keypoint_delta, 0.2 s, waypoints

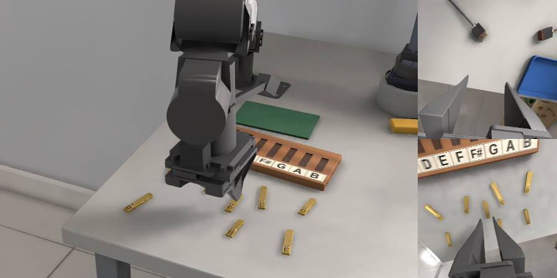R 38 450 616, 7 100 -4, 90 -8 -44, 22. L 440 375 433, 1 100 4, 93 1 -37, 75. Camera 481, 2 52 85, 100 -3 0

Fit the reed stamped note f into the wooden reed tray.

R500510499
